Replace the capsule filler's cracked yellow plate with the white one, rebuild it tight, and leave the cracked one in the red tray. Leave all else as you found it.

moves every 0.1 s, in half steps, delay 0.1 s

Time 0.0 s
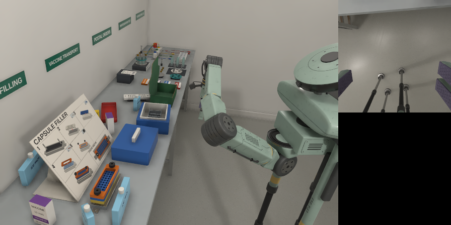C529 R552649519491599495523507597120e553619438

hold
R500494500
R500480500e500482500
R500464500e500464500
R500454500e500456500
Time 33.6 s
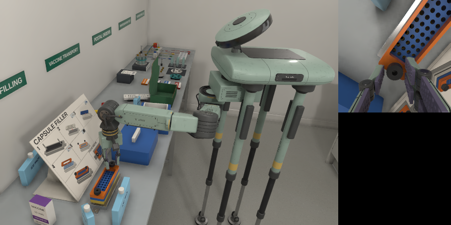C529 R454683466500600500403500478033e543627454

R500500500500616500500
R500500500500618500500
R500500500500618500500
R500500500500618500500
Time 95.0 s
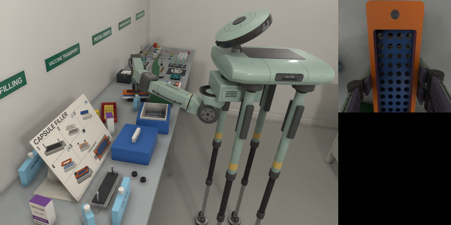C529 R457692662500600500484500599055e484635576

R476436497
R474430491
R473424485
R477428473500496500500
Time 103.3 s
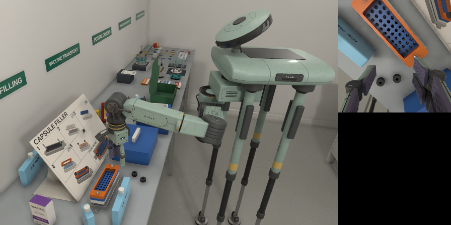C529 R467671462500600499454501589051e555628452

R569528563502596498500e560502495
R542548538502584498500
R519548517502558498500
R506528506502526498500
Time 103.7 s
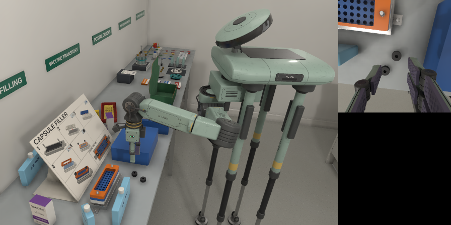C529 R477679471500600499514501599042e564632450

hold
hold
hold
R500526502502500500500
R502550502
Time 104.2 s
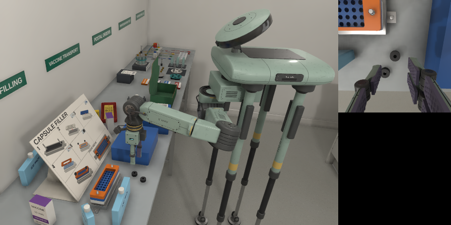C529 R477680471500600500516500599042e564634450

R502564502
R500566500
R500558500
R500544500
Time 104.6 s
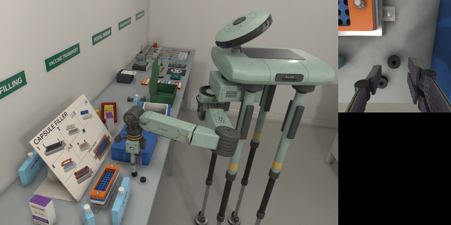C529 R477694471501600500516500599042e564640449

R500530500
R500522500
R500512500
hold
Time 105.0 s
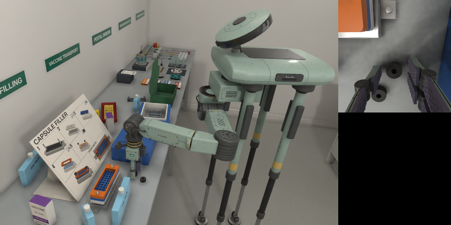C529 R477700471500600500516500599042e564643448

hold
R500500500500500500473
hold
hold
hold
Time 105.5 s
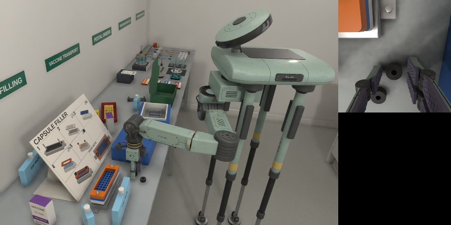C529 R477701471500600500516500599034e564643448

hold
hold
hold
hold
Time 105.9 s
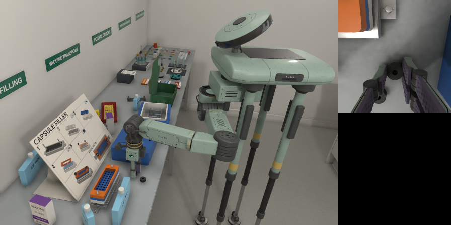C529 R477701471500600500516500599024e564643448

hold
hold
R500466500500494500500
R500434500500482500500
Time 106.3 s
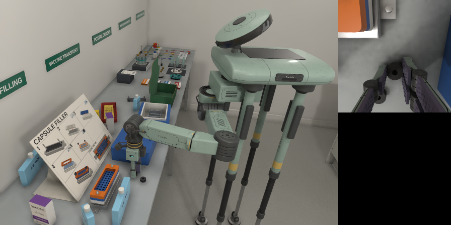C529 R477698471500600500514500599023e564641448

R500424500500446500500
R500426500500408498500
R496430498500392498500
R490434498500390500500
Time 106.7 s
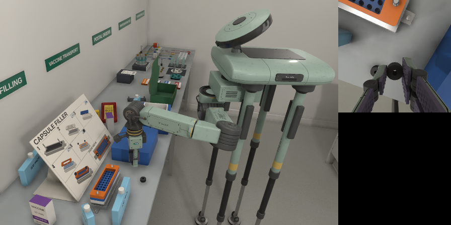C529 R477681471501600500457500590023e564629451

R480444495500386500500
R468458493500388500500
R452474490498388500500e456480510
R441486486498390500500e444500504
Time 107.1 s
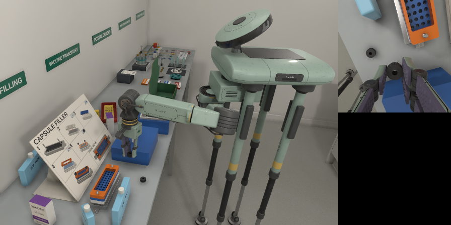C529 R470671470500600500403500526023e558619454

R435498485500390500500e440494511
R435504487500390500500e440506509
R445520488498388500500e450510506
R460536492498392500500e466504505
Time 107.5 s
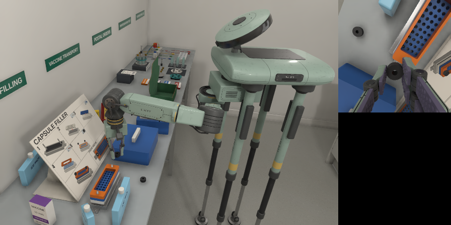C529 R457673467501600501416502446023e545620456

R478540495498416502500
R492538498498448502500
R500524498500476500500
R500508500500492500500
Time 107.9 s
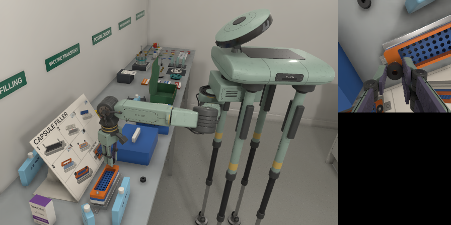C529 R454680466501600500447501415023e543621456

R500500500
hold
R500500500500498500500
R500504500500488500500
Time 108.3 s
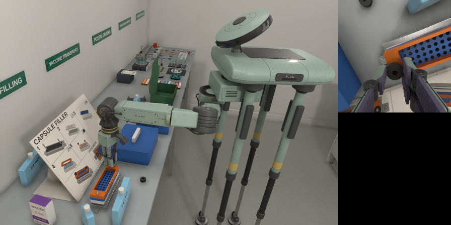C529 R454680466500600500448500414023e543620456

R500508500500478500500
R500510500500482500500
R500510500
R500510500
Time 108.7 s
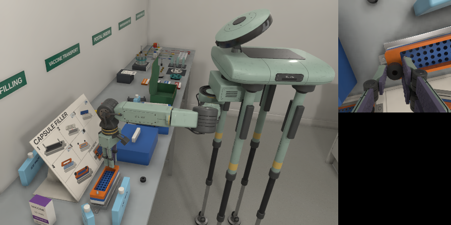C529 R454682466500600500458500409023e543620457

R500508500500508500500
R500504500500546500500
R500504500502588500500
R500504500502608500500
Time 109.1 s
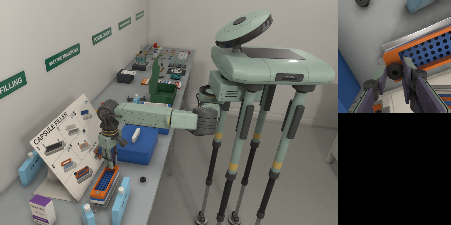C529 R454683466500600500431500428023e543623456

R500502500500612500500
R500502500500612500500
R500502500502614500500
R500502500502614500500e498532492
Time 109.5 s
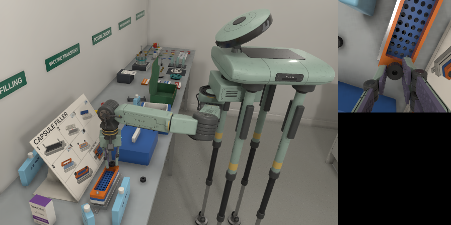C529 R454683466500600500400500504023e543628454

R500504500500610500500
R500504500500608500500
R500504500502610500500
R500504500500610500500
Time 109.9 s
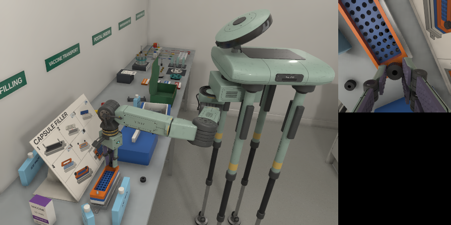C529 R454683466500600500436500577023e543633453

R500504500500610500500
R500504500500612500500
R500504500500612500500
R500504500500612500500
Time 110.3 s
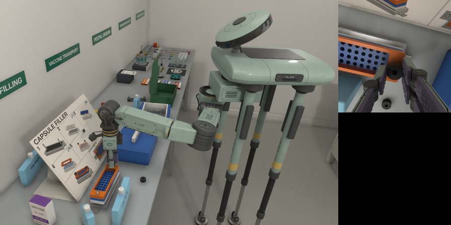C529 R454683466500600500514500599023e542636452

R500504500500612500500
R500502500500610498500
R500502500500612498500e498492502
R500502500500612500500
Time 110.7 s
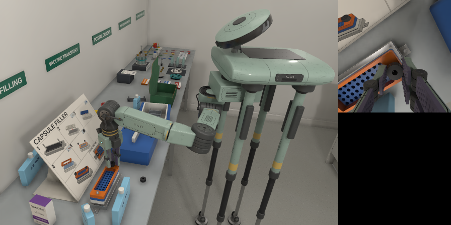C529 R454683466500600500583500555023e542637452

R500502500500610500500
R500502500500612500500
R500502500500610500500
R500502500500612500500e498500500
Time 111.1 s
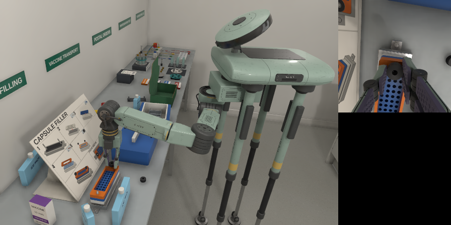C529 R454683466500600500597500475023e541639452

R500504500500610500500e502482502
R500504500500608500500
R500504500500612500500
R500504500500610500500
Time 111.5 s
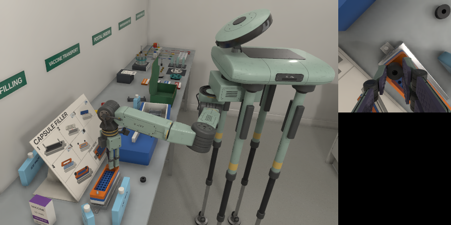C529 R454683466500600500547500412023e542638452

R500504500500604500500
R500502500500564500500
hold
hold
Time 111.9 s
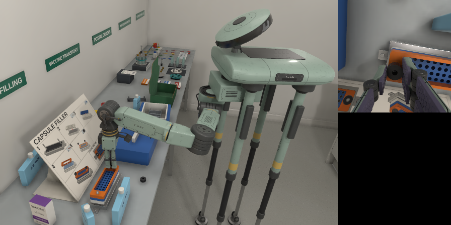C529 R454683466500600500499500400023e541640452

R500502500500500500500
hold
R500502500500492500510
R500502500500450500509
R502500500500406500500
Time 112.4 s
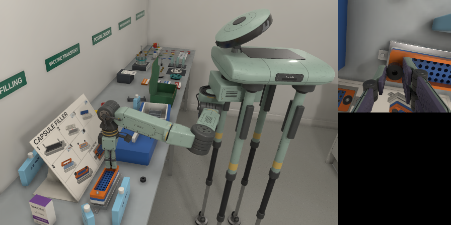C529 R454684466500600500514500401030e541639452

R502496500500384500500
R500498500500382500500
R500500500500380500500
R500500500500382500500
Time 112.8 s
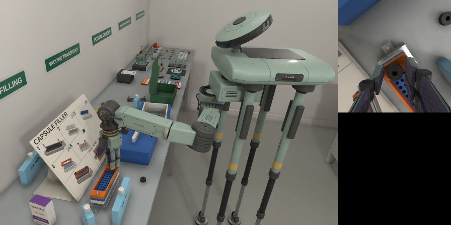C529 R454683466500600500586500449033e542636452

R500500500500384500500
R500500500500382500500
R500500500500382500500
R500500498500382500500
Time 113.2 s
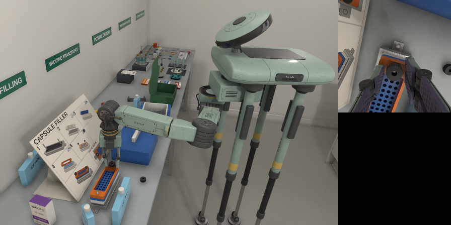C529 R454683466500600500594500534033e543632453

R500500500500382500500
R500498500500382500500
R500500500500382500500
R500500500500380500500
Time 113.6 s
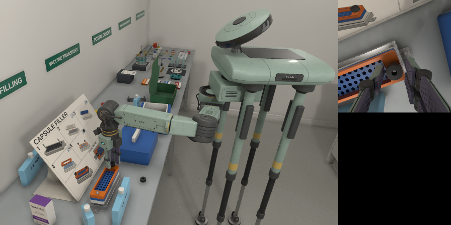C529 R454683466500600500533500595033e543627454

R500500500500382500500
R500498500500382500500
R500500500500382500500e502494502
R500500500500382500500
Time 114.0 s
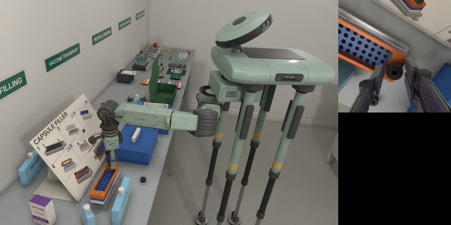C529 R454683466500600500447500585033e543623456

R500502500500380500500e498506498
R500500500498384500500e500510496
R500500500500384500500
R500500500500382500500e500500500
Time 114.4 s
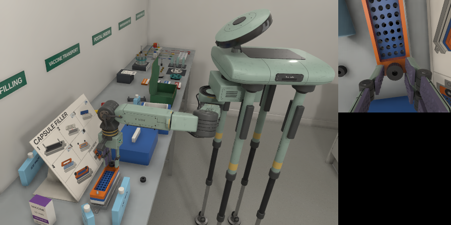C529 R454683466500600500401500512033e544623456

R500500500500382500500e496502500
R500502500500396500482
R500498500500480500500
R500500500500570500500
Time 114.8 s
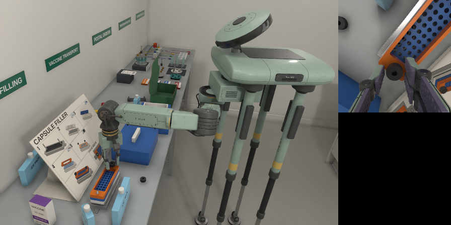C529 R454683466500600500411500455027e544622456

R500500500500612500500
R500502500500618500500
R500502500500620500500
R500502500500618500500
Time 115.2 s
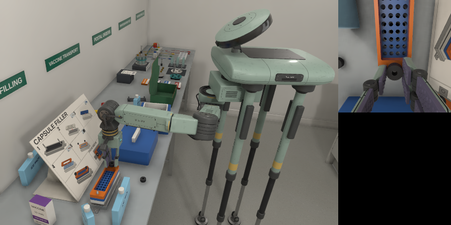C529 R454683466500600500408500540024e543627454

R500502500500616500500
R500502500500618500500e498532492
R500502500500618500500
R500502500500616500500
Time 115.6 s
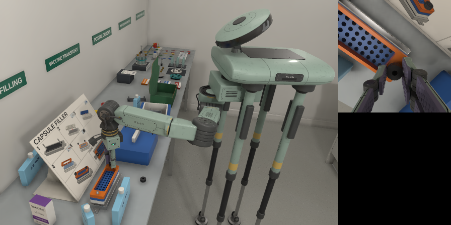C529 R454683466500600500473500596024e542633453

R500502500500620500500
R500502500500620500500
R500502500500616500500
R500502500500618500500
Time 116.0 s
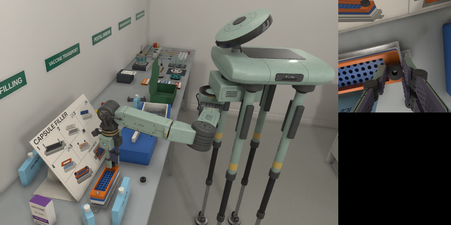C529 R454683466500600500559500581024e542637452

R500500500500618500500
R500500500500618500500
R500502500500618500500e502488502
R500502500500620500500
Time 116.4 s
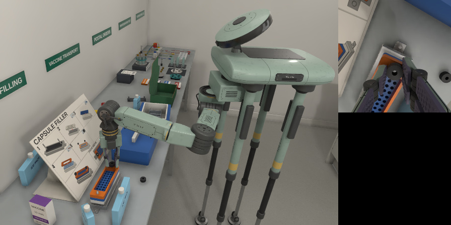C529 R454683466500600500600500505024e542637452

R500502500500618500500
R500502500500618500500
R500502500500620500500
R500502500500620500500e500486502
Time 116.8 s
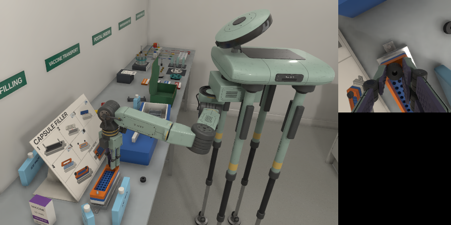C529 R454683466500600500567500425024e541639452

R500502500500620500500
R500502500500612500500
R500502500500568500500
R500500500500522500500
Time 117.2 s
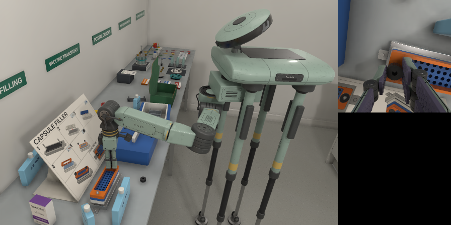C529 R454683466500600500499500400024e542638452

hold
hold
R500500500500450500510
R500500500500400500509
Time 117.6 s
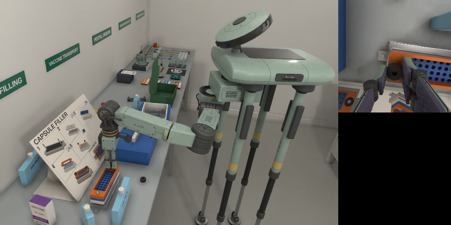C529 R454683466500600500511500401024e542638452

R500500500500382500500
R500500500500382500500
R500500500500382500500
R500500500500382500500
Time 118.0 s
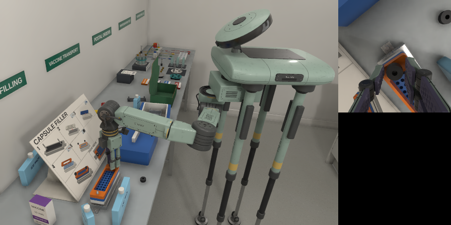C529 R454684466500600500585500447033e542634453

R500500500500382500500e502472506
R500500500500382500500
R500500500500384500500
R500500500500384500500
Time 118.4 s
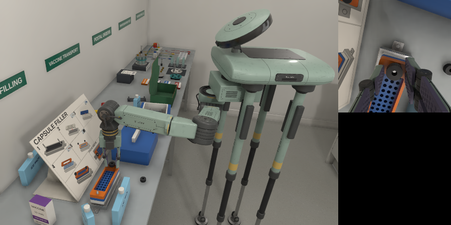C529 R454684466500600500594500533033e543629454

R500500500500382500500
R500500500500380500500
R500500500500380500500
R500500500500382500500e502482506
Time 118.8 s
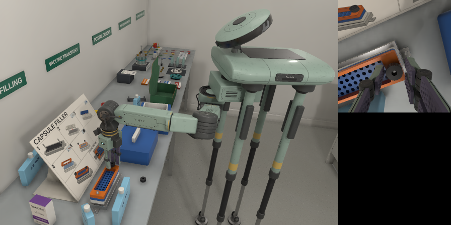C529 R454684466501600500534500594033e543624455

R500498500500382500500e502504498
R500500500500382500500
R500502500500382500500e502494502
R500498500498382500500e500502500
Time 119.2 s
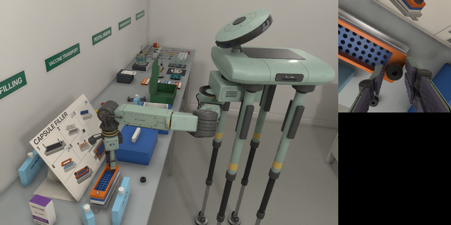C529 R454684466500600500447500585033e543623456

R500500500498382500500
R500500500500382500500e500504498
R500500500500382500500
R500502500500384500500e500498500
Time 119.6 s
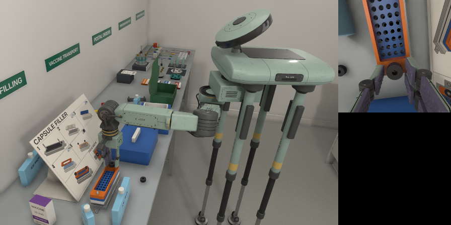C529 R454684466500600500401500512033e544623456

R500500500500382500500e500506498
R500500500500396500482
R500500500500480500500e500508498
R500498500500572500500
